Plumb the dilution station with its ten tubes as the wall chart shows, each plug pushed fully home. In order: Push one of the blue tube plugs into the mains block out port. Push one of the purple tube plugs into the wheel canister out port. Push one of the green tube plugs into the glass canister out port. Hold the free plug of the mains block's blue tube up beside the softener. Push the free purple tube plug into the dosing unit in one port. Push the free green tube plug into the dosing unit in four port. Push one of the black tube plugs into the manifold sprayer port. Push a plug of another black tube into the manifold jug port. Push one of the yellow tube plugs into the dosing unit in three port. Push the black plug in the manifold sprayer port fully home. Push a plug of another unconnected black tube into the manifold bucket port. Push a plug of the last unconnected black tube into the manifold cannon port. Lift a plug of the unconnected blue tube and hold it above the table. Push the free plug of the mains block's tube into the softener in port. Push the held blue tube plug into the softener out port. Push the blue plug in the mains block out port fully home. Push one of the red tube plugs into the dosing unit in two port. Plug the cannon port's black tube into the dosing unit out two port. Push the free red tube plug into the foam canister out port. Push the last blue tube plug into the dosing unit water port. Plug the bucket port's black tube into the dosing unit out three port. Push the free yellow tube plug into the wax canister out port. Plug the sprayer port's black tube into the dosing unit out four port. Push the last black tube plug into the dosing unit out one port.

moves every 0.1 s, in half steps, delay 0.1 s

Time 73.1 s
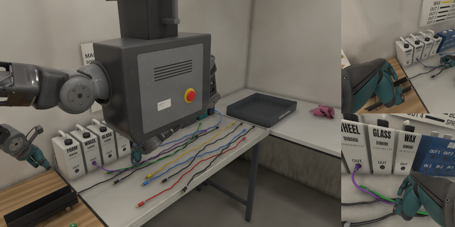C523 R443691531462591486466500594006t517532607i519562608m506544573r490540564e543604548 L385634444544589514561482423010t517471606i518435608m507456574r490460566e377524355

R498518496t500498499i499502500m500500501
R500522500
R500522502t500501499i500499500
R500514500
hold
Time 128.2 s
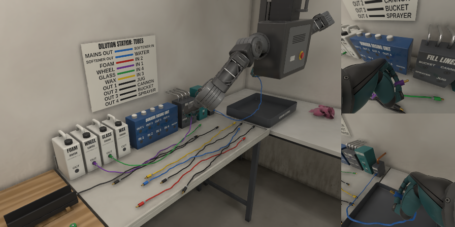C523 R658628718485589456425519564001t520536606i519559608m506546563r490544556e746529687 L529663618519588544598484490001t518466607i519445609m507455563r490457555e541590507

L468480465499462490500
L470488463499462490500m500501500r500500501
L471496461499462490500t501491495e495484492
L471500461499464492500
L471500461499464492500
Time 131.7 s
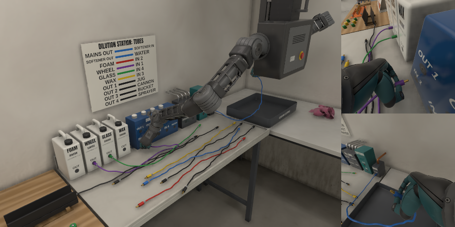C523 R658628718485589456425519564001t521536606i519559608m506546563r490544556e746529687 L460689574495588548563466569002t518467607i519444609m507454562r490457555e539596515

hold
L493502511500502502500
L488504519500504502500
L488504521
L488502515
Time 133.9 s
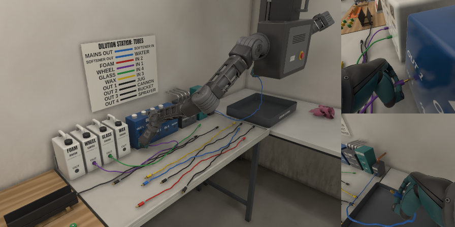C523 R658628718485589456425519564001t521536606i519559608m506546563r490544556e746529687 L457690579495588548565466568002t519466606i519444608m507455562r490457555e538598520

Lm500500501
Lt501490494i503514491r500500501
Lt501487493i500516489
Lt502485491i501518487
Lt503483490i504519486
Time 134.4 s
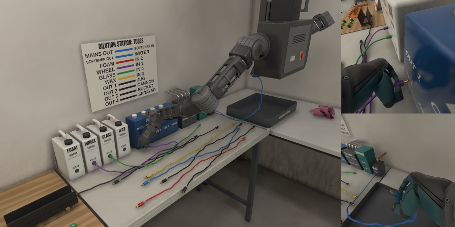C523 R658628718485589456425519564001t521536606i519559608m506546563r490544556e746529687 L456690579495588548565466568002t517466607i519444608m507454562r490457556e537599521

Lt504481489i505520485
Lt504480488i505521484
hold
hold
L500498498
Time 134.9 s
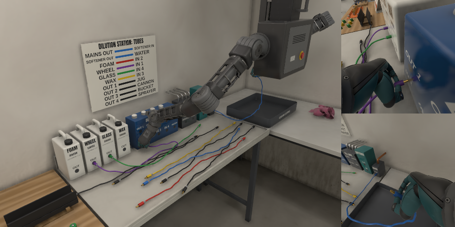C523 R658628718485589456425519564001t521536606i519559608m506546563r490544556e746529687 L456690579495588548565466568002t517466606i519445608m507454562r490457556e537599521

L503500494
hold
L500502498t502484491i504518488
L494502505t501489494i503514491m500500499r500500499
L491502507t500492496i502511493
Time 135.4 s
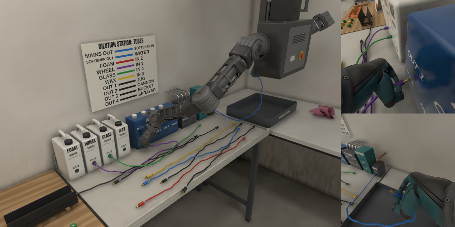C523 R658628718485589456425519564001t521536606i519559608m506546563r490544556e746529687 L456690578495588548565466568002t519466607i519445608m507454562r490457556e538599520

L493500507
Lt501489495i502514491
Lt502487493i498516489m500500501r500500501
Lt503485491i500517487
Lt504483490i504519487
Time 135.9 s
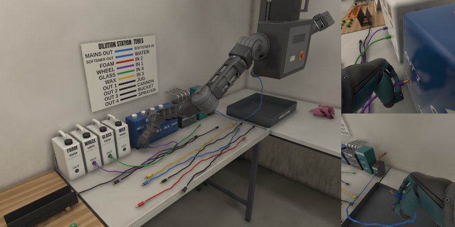C523 R658628718485589456425519564001t521536606i519559608m506546563r490544556e746529687 L455691579495588548565466568002t517466607i519445608m507454562r490457555e537599522

Lt504481489i505520485
Lt504480488i505521484
hold
hold
L494494505
L493488507
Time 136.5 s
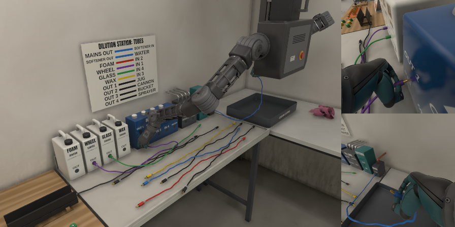C523 R658628718485589456425519564001t521536606i519559608m506546563r490544556e746529687 L456691579495588548565466568002t517466607i519445608m507454562r490457556e537599521

L487486513
L482488518
L482490520
Rt499509496 L482490520
L482490522
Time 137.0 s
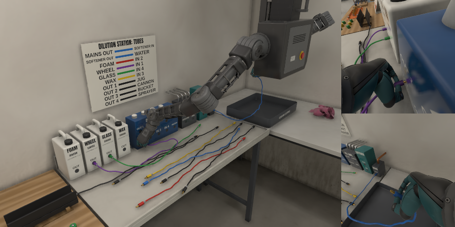C523 R658629718485589456425519564001t521536606i519559608m506546563r490544556e746529687 L454689580496588547565466569002t517466606i519445608m507454562r490457556e537599523

L481490524
L483490524
L483488524t503480488i505521485
L481486526
hold
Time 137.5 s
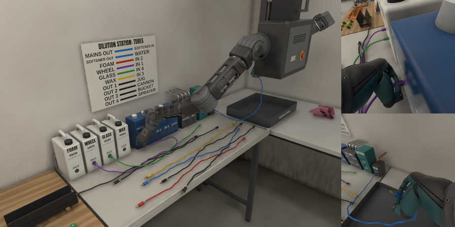C523 R658629718485589456425519564001t520536606i519559608m506546563r490544556e746529687 L453689581496588547564467569002t516466606i518444609m507454562r490457556e536600525

hold
L485488524
hold
L485488524504502502500
hold
hold
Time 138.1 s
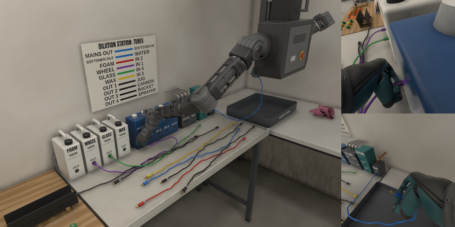C523 R658629718485589456425519564001t520536606i519559608m506546563r490544556e746529687 L453689582496588547564466569001t515466606i518444609m507454562r490457556e536600526

hold
L486490522t505481489i505521485
L491494513t502491495i502511494
L498498502t500501500i500501500
L502494496t500503500i500498500
L503486492t500501500i500499500
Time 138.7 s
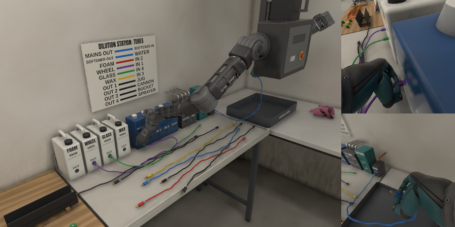C523 R658628718485589456425519564001t520536606i519559608m506546563r490544556e746529687 L453689582495587548565466568003t515467607i518443610m507454562r490457556e536600524

L512468481500502502500t500502499i500498499
L523454475498506502500t500505500i500495499e499454442
L545450493498514504500t501503500i499492499m500501505r500502504e499446438
L565456523501522506500t502502500i499494499m500502507r500501505
L580476551499530506500m500502507r500501505
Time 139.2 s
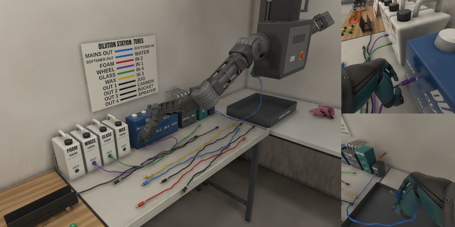C523 R657628718485589456425519564001t520536606i519559608m506546563r490544556e746529687 L460679579496587548570468564011t515471606i518436608m507455565r490458558e537592513

L582494567499536508500m499501507r500501505
L581500577499540510500t501500500i500501500r500501505
L581502577499540510500r500501504
L581500577499538510500e509516507
L581500577499538510500e507518509
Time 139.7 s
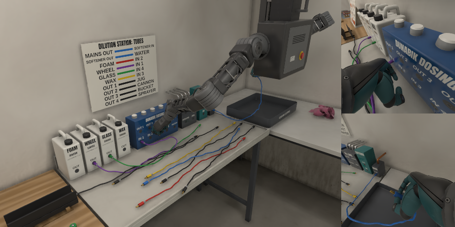C523 R658628718485589456425519564001t520536606i519559608m506546563r490544556e746529687 L482677597505588547590476537011t517471606i517435608m506457573r490459565e539591509

L581500577501538510500e510522513
L583502575501538510500e512528515
L585500575499538510500e512530519
L585500575499538510500e510530521
L587500573499538510500e511530525
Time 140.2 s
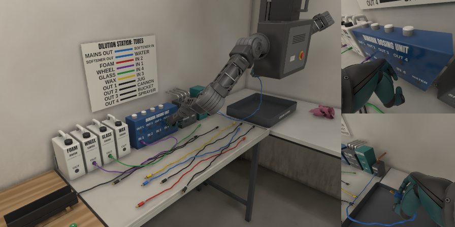C523 R658628718485589456425519564001t520536606i519559608m506546563r490544556e746529687 L505677617512589544599485504011t517471606i517435608m506457573r490459566e542597513

L587500573499538510500e511532527
L587504573499538510500e512532531
L582508571501538510500e512534535
L578520564501534510500e514534539
L571532556499530508500
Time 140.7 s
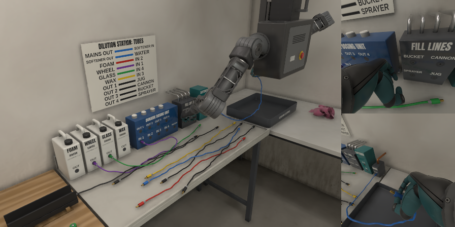C523 R658628718485589456425519564001t520536606i519559608m506546563r490544556e746529687 L528678635518591538595494469011t517471606i517435608m506457573r490459566e545606521

L562542549499526506500
L553548544501524506500
L540544532500518504500
L527536521500512502500
L513520511500506502500
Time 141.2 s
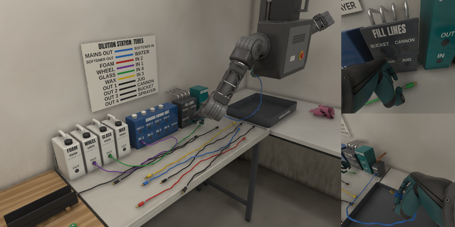C523 R658628718485589456425519564001t520536606i519559608m506546563r490544556e746529687 L543689646520592534587499450011t517471606i517435608m506457573r490459566e550614531

hold
L500500500
hold
hold
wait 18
Rt501509495
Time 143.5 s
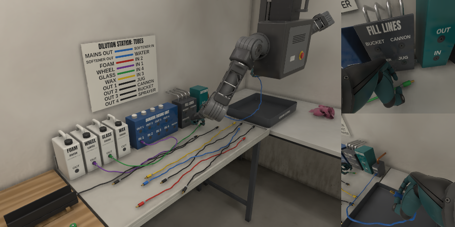C523 R658628718485589456425519564001t520536606i519559608m506546563r490544556e746529687 L544691647520592534586500449011t517471606i517435608m506457573r490459566e551616532

L500502502
L502508514500498500500
L505516526500496498500
L505526530502496498500
L505534524
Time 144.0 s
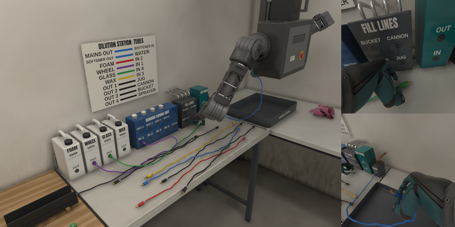C523 R658628718485589456425519564001t521536606i519559608m506546563r490544556e746529687 L544693651520592534587499450011t517471606i517435608m506457573r490459566e553617535

L501534512
L501530506e506506515
L500518500
Lt500496501i500505501
hold
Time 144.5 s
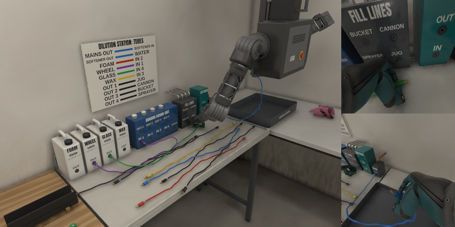C523 R657628718485589456425519564001t521536606i519559608m506546563r490544556e746529687 L544699654520591535587500451010t518471605i518436607m506457573r490459566e555620540

hold
Lt499497500i500505500
Li500505500
Lt499498500
Lt500495498i501506497r500500499
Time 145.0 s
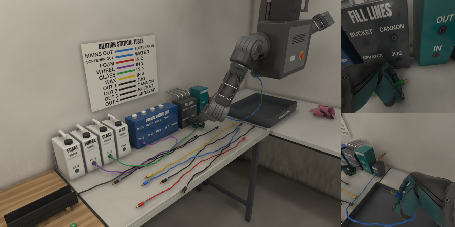C523 R657628718485589456425519564001t521536606i519559608m506546563r490544556e746529687 L544699654520591535587500451003t518467606i518441608m506457573r490459566e555620540

Lt501487493i503512492m500500497r500500497
L504508496t502481489i504518488
L502488498i502517489m501500497r500500497
L502468498500498500500t501481490i500519489m501500497r500500497
L498450496500494498500t502483491i502517491m500500497
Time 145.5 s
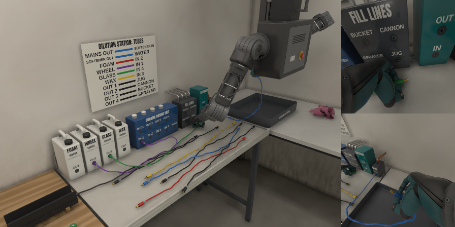C523 R658628718485589456425519564001t521536606i519559608m506546563r490544556e746529687 L544698654520592535587500451000t518465605i519443606m506457570r490459562e555620540

L491446491500488496500t502487493i502513493m500500497r500500497
L484446484499478494500t501491495i501509495m500500497r500499497
L481452476501470492500t501492496i501508496m500500497e502494478
L479454474501464490500t502490495i502509495m500500497r500499497e504496479
L477456474501462490500t502491495i502509495r500499498
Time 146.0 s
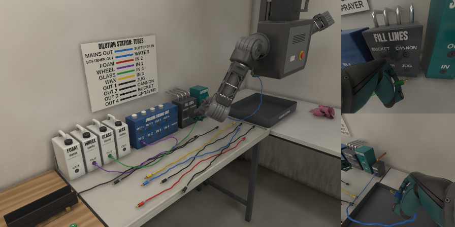C523 R658628718485589456425519564001t521536606i519559608m506546563r490544556e746529687 L541684650518590539595495468001t518466606i518443608m506457565r490458558e554618535

L479456474501464488500t502490495m500499498
L481456474499464488500t502488494i502511493r500499499
L477454474499464490500t501489494m500499499
L479454476499462490500t501490495i501510494m500499499
L479456474501462490500t501491496i501509495e506502499
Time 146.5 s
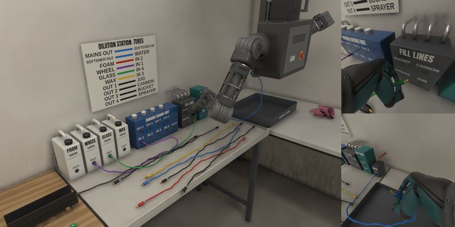C523 R658628718485589456425519564001t521536606i519559608m506546563r490544556e746529687 L535673644514589544599486498001t518466606i520443608m506456563r490457556e557618531

L479456474501464490500t501490495
L477456472499464490500t501491495
L479458474499464490500t501490495
L477466474499464490500t502488494i502512493
L475474473499462490500t502486493i502513492
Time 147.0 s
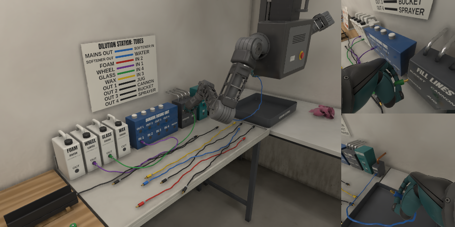C523 R658628718485589456425519564001t521536606i519559608m506546563r490544556e746529687 L529660636505588548591476534002t518466606i519443608m506455562r490457555e559619531

L475482471501462490500t502490495i502510494
L475490471501464490500i502509495
L470502467499466490500t502491496e507504505
L468514465499470492500t501492496i501508495e504502500
L464528462499476494500e505500489
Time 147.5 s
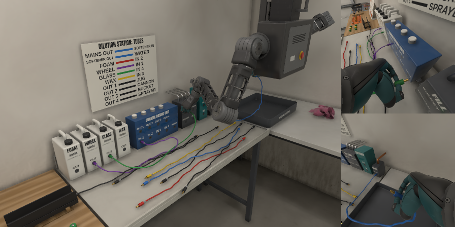C523 R658628718485589456425519564001t521536606i519559608m506546563r490544556e746529687 L521657628498588548573468561002t519466606i519443608m506455562r490457555e563621533

L463544456499482494500e508498483
L456560453500488496500e505492473
L454572451e503490470
L452580449t501490496i502510495e503488470
L454582449t501488494i502511493e501490476
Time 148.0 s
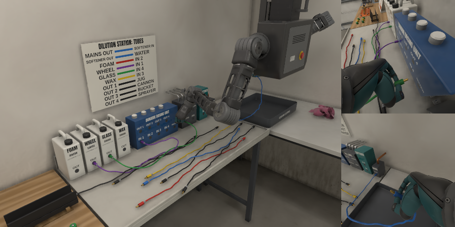C523 R658628718485589456425519564001t521536606i519559608m506546563r490544556e746529687 L510672617495588548564466569002t519466606i518443608m506455562r490457555e564620528

L453574461t501486493i503513492e497494488
L457562475t501484491i503515490e492500503
L463542496t502482490i504517489e490502517
L473524511t502481488i504518487e489504523
L485510514
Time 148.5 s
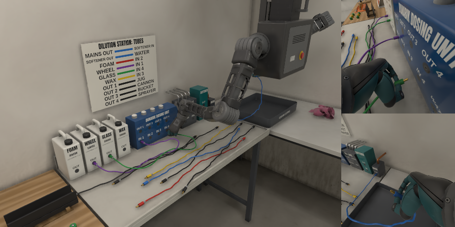C523 R658628718485589456425519564001t521536606i519559608m506546563r490544556e746529687 L499688610495588548564466569001t519465606i519443607m506455562r490457555e563619527

Lt501485492i503515491
Lt501489495i502511494m500499499r500499499
Lt500493496i501509495
hold
Lt501492496m500501501r500500501
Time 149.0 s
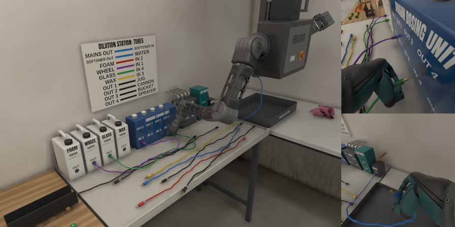C523 R658628718485589456425519564001t521536606i519559608m506546563r490544556e746529687 L497689612495588548564466569002t519466606i518443608m506454561r490456555e562619529

hold
hold
L495502507502504502500
L490504515504508504500
L486506518504510504500
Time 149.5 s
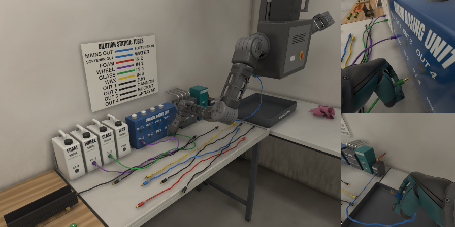C523 R658628718485589456425519564001t521536606i519559608m506546563r490544556e746529687 L497689613495587549565466568002t519466606i518443608m506455562r490456556e562619529

L488504517502508504500
L488502515
L490500515
L491500509
Lt500489495i502511494r500501500
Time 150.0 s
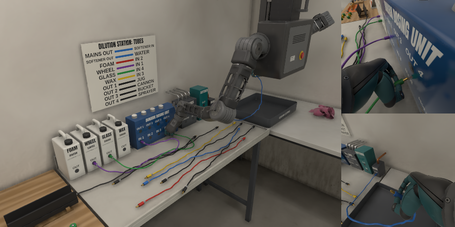C523 R658628718485589456425519564001t521536606i519559608m506546563r490544556e746529687 L494691616496587550569466564002t519466606i518443608m506455562r490456556e560620532

Lt501487493i503512492
Lt502485492i503514491
Lt503483491i504516490
Lt503482490i504517489
Lt503481489i504518488
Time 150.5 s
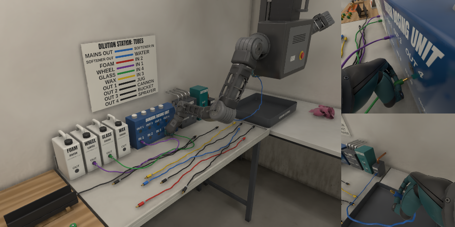C523 R658628718485589456425519564001t521536606i519559608m506546563r490544556e746529687 L494691616496587550569466564001t518465605i519443607m506455562r490457556e560620533

hold
hold
L500496500
L506496495
hold
L502502498t501485492i503515491
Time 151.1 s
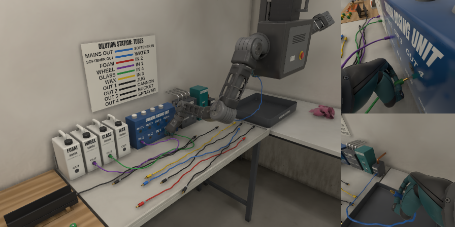C523 R658628718485589456425519564001t521536606i519559608m506546563r490544556e746529687 L494690616496586550569466564001t519465605i519443607m506455562r490457556e560620532

L494502505t500490495i502511494m500499499r500499499
L493502509t500493497i502508496
L495500507i502509495
Lt501490495i502511494m500500501
L495496507t501487494i502513492m500501501r500501501
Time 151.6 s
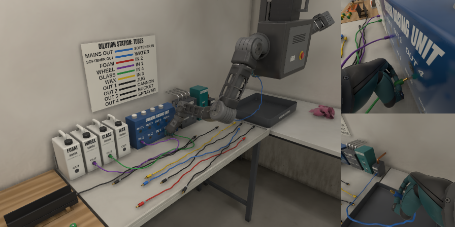C523 R658628718485589456425519564001t521536606i519559608m506546563r490544556e746529687 L494691616496587550569466564002t518466606i519443608m506454561r490456555e560620533

Lt502485492i503514491
Lt502484491i503516489
Lt503482490i504518488
Lt503481489i504518487
L495496507502502500500
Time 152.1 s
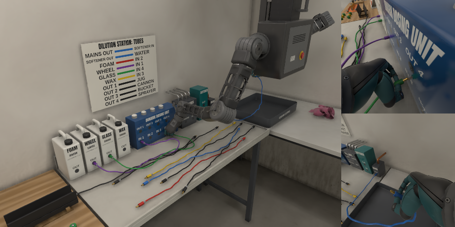C523 R658628718485589456425519564001t521536606i519559608m506546563r490544556e746529687 L494691616496587550569466564001t518465605i519443607m506455562r490457556e560620533

hold
hold
hold
L502498500
L506498495
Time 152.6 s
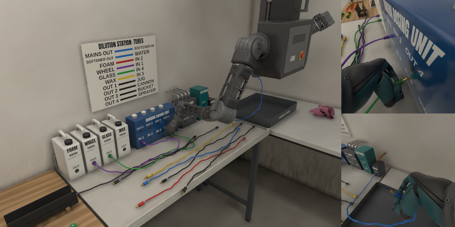C523 R658628718485589456425519564001t521536606i519559608m506546563r490544556e746529687 L494691616497586550569466564001t518465605i519443607m506455562r490457556e560620533

L504500496
L500504498t501485492i503515490
L494502505t501490495i502511494m500499499r500499499
L493500509t501493497i502508496
L495500507
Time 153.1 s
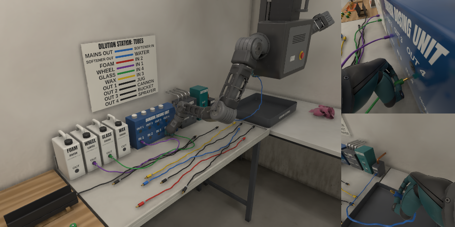C523 R658628718485589456425519564001t521536606i519559608m506546563r490544556e746529687 L494691616496586551569466563001t519465605i519443607m506455562r490457556e560620532

Rt500508496i501490494 Lt501490495i502510494m500501501
L495496507t501488494i502513492r500501501
Lt501486492i502514490
Lt502484491i503516489
Lt503482490i504517488
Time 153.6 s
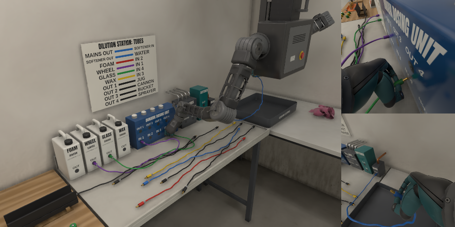C523 R658628718485589456425519564002t521536606i518559607m506546563r490544556e746529687 L494691616497586550569466564001t518465605i519443607m506455563r490457556e560620533

Lt503481490i504518488
hold
Li504518488
L498496502
L504492498
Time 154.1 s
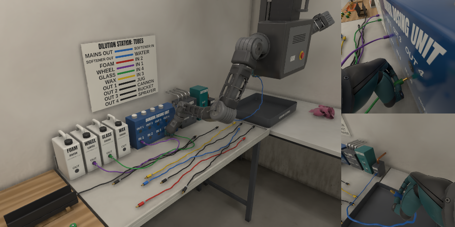C523 R658628718485589456425519564002t521536606i518559607m506546563r490544556e746529687 L494691616497586550569466564001t518465605i519443607m506455563r490457556e560620533

L506490495e497496488
L504494498t502483490i504517488e495496492
L498496502t501487493i503514491m500499499r500499499
L493496509t501492496i502510494
L493498509t501493497i502509495
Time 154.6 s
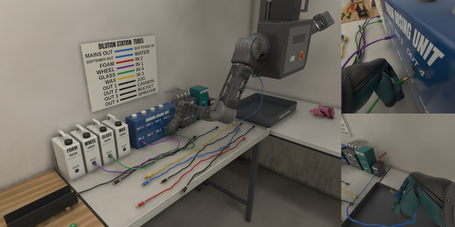C523 R658628718485589456425519564002t521536606i518559607m506546563r490544556e746529687 L495690616496586551569466563001t519465605i519443607m506455562r490457556e560620531

L495498507t501491496
Lt501489495i502511493m500501501r500500501
Lt501486493i502513491
Lt502485492i504515491
Lt502483490i504517489
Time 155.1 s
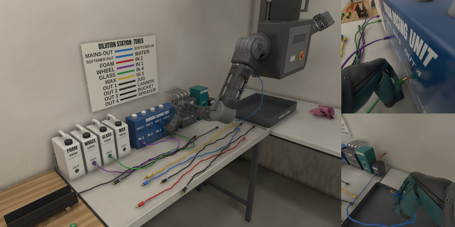C523 R658628718485589456425519564002t521536606i518559607m506546563r490544556e746529687 L494690617497586550569466564001t519465606i519443607m506455562r490456556e560620532

Lt502481489i503519487
Li504518487
Lr500501500
L494498505
L500502500
